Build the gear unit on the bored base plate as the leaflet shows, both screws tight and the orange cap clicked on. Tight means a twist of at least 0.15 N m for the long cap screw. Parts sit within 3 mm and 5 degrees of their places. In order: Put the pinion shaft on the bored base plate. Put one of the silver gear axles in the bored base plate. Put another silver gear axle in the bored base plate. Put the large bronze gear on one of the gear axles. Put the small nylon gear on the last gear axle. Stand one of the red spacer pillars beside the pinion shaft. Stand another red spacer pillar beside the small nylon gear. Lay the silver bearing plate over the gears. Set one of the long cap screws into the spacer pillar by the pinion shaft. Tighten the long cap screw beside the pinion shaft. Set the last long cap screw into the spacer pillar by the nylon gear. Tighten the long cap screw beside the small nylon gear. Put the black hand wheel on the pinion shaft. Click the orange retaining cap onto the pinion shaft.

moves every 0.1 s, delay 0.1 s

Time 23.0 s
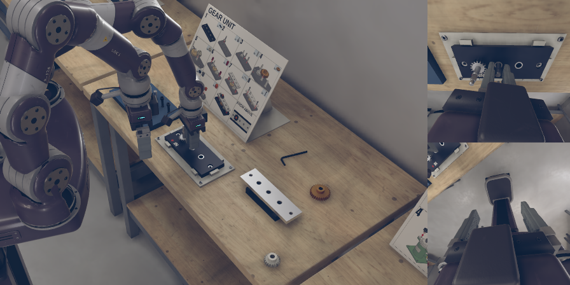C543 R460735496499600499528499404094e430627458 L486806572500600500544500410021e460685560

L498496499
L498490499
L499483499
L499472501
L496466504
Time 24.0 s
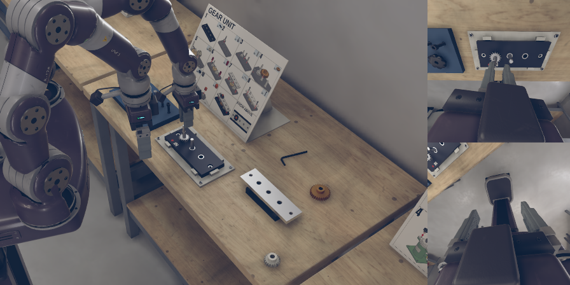C543 R459734496499600499528499404094e430627458 L481790581500600500544500410025e453671564

L481499533
L477501540
L474502545
L473503547
L474503548
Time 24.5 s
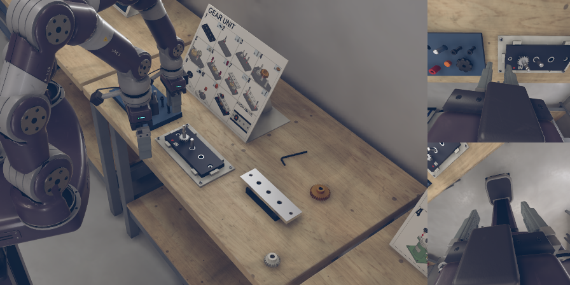C543 R459734496499600499528499404094e430627458 L470791601500600499544499410029e445672577

L474504548
L473504547
L474503544
L477504541
L483506530
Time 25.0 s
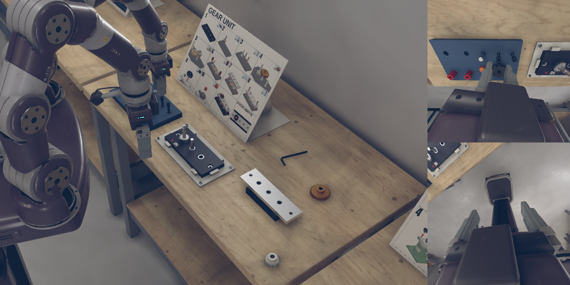C543 R459734496499600499528499404094e430627458 L456793625500600499544499410029e434678591

L489508519
L495507509
L498504503
L499502500
hold
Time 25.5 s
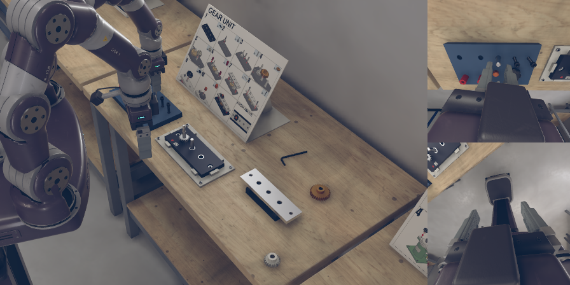C543 R460734496499600499528499404094e430627458 L452797633500600500544500410029e430684597

hold
hold
hold
L499503499
L499508499501500500500
L499513500
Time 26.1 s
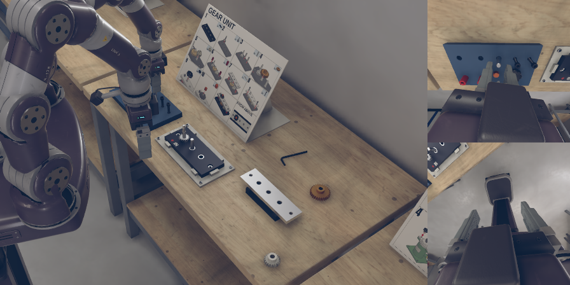C543 R459734496499600499528499404094e430627458 L452799633500600500544500410029e431685597

L500514500
L500513499
L499509499
L499505498
hold
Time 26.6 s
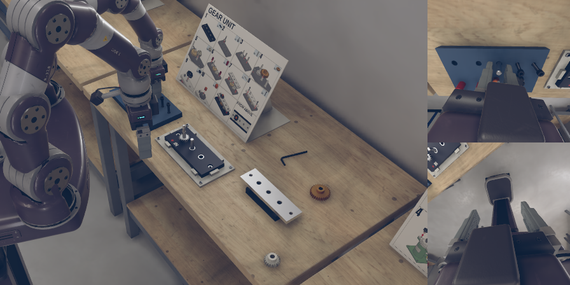C543 R460734496499600499528499404094e430627458 L452805634500600501544501410029e431691598

hold
L499498499500500499472
hold
hold
hold
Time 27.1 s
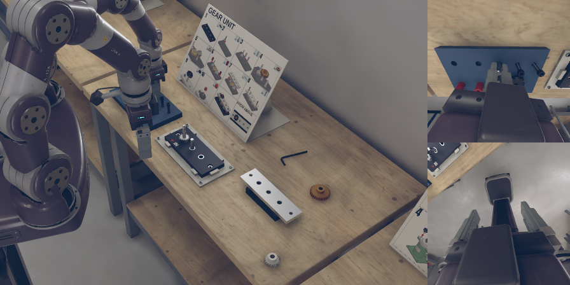C543 R459734496499600499528499404094e430627458 L452805633501600501544500410011e431691598

L500497499
L500491499
L500482499
L500470498
L501463495
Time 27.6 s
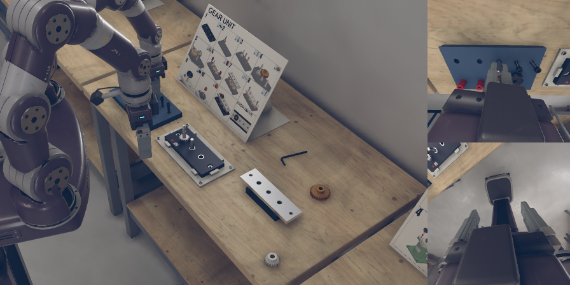C543 R460734496499600499528499404094e430627458 L452801634501600501544500410011e431688597

L506468486
L511478476
L518485465
L523488457
L525490452
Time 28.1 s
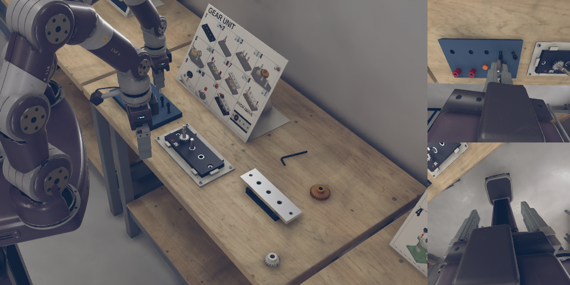C543 R460734496499600499528499404094e430627458 L460787620501600501544501410011e435672588

L526490451
L526489451499500500500
L526489451
L526491451
L526494450
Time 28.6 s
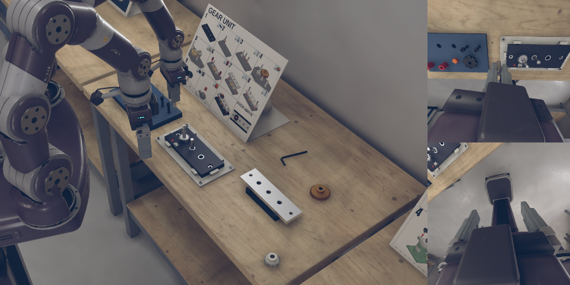C543 R459734496499600499528499404094e430627458 L474782595500600501544501410011e445665572

L526496450
L526499450
L526505451499500500500
L525513454
L521524461
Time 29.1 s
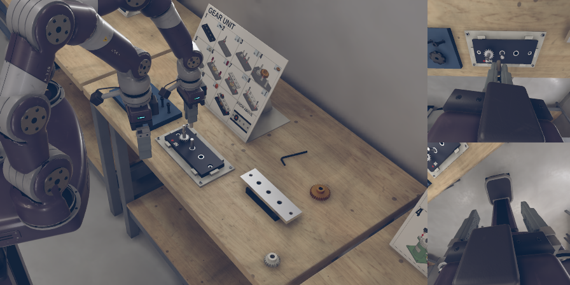C543 R459734496499600499528499404094e430627458 L487783573500600501544501410011e452666559

L516531470
L509530482
L503524492
L499515498
L499508499
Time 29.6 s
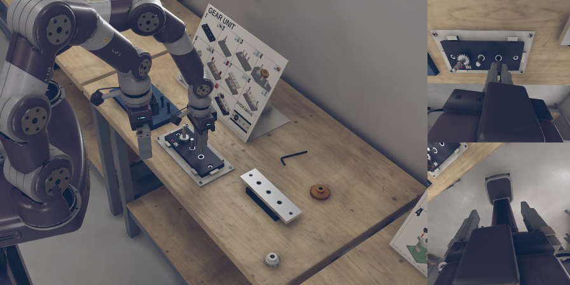C543 R460734496499600499528499404094e430627458 L493797562500600500544500410011e460678552

hold
hold
L499500500
L499500500
hold
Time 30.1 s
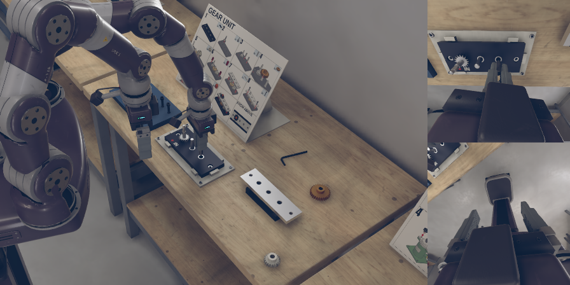C543 R460734496499600499528499404094e430627458 L493799562500600500544500410011e461680552

hold
hold
hold
L499499500
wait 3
L499502499
L499505500
L499507500
L499507500
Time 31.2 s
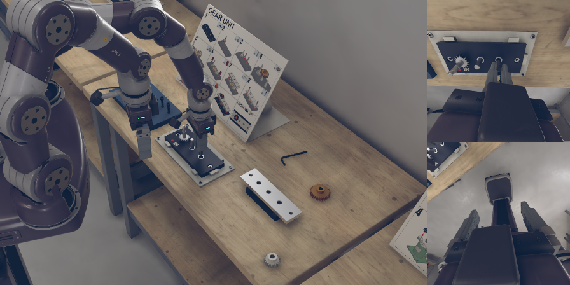C543 R460734496499600499528499404094e430627458 L493801562500600500544500410011e461682553

L499507499
L499508499
L499508500
L499506500
L499503500
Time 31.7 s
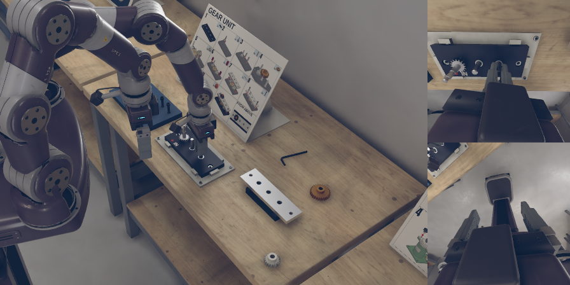C543 R460734496499600499528499404094e430627458 L493805562500600500544500410011e462685553

hold
hold
hold
L499503500500500500510
hold
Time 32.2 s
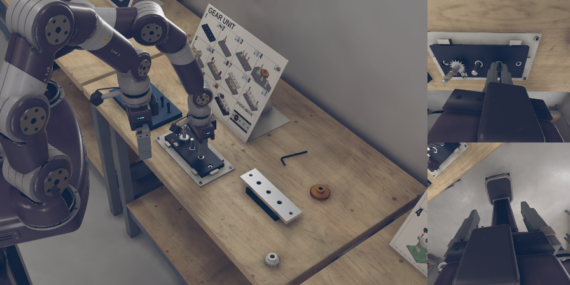C543 R459734496499600499528499404094e430627458 L493805562500600500544500410011e462686553

hold
L499498499
L498495499
L499490499
L499484499
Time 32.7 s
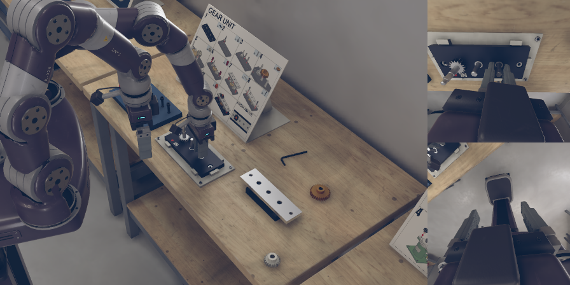C543 R460734496499600499528499404094e430627458 L493805562500600500544500410021e462686553

L499478499
L500477500
L499481500
L499488499
hold
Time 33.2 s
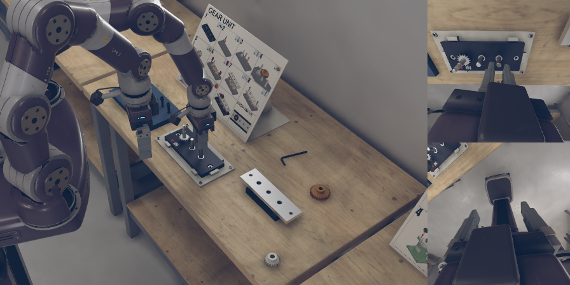C543 R460734496499600499528499404094e430627458 L493796563501600500544500410021e460677552

hold
hold
B502500497
L499499500 B506499487
B512497472
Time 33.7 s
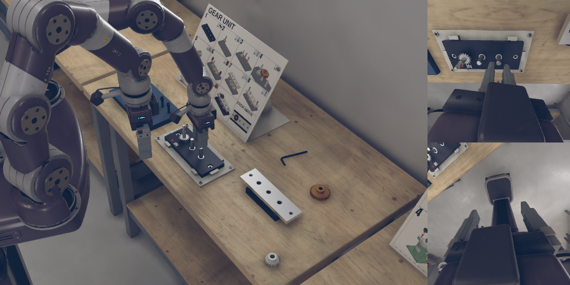C543 R460734496499600499528499404094e430627458 L494795562500600500544500410021e460677552

B519495458
B525494446
B530493436
B532492429
B534491425
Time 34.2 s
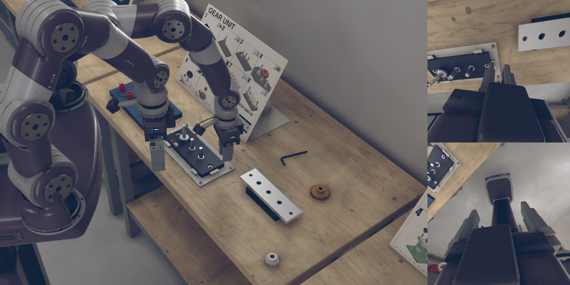C543 R472734485499600499512499401094e436627452 L516795545500600500529500404021e481677540

B534491425
B533492428
B530493434
B526494442
B521495453
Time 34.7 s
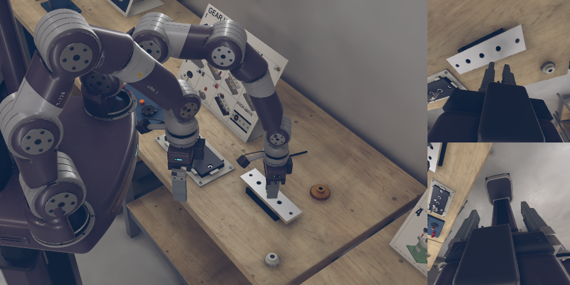C543 R487735462499600500485499401094e444627440 L546795509500600500503500400021e511676513

B515496467
B508498482
hold
hold
hold
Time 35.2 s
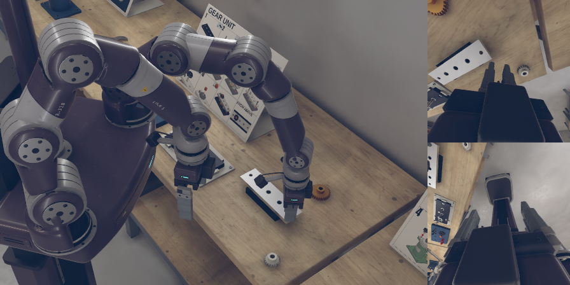C543 R491734452499600500475499403094e446627435 L554795492500600500492500400021e520676500

hold
hold
hold
hold
hold
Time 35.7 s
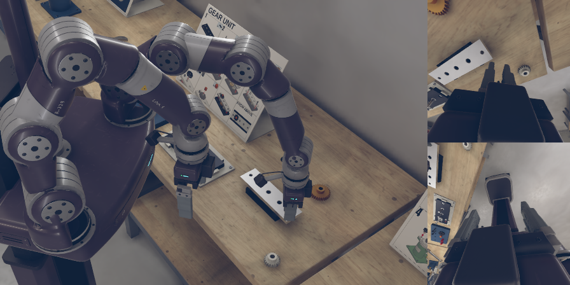C543 R491734452499600500475499403094e446627435 L554795493500600500492500400021e520677501

L503500506500499500520
L508501513500498500500
L516502522500497500500
L522503530500496500500
L526504536500495500500
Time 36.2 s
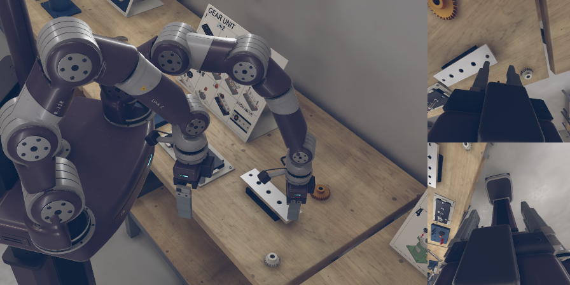C543 R491734452499600500475499403094e446627435 L559796499500600500496500400041e523680507

L528505540500494499500
L529505542500494499500
L530505541501494500500
L528505538501495500500
L523505533501496499500
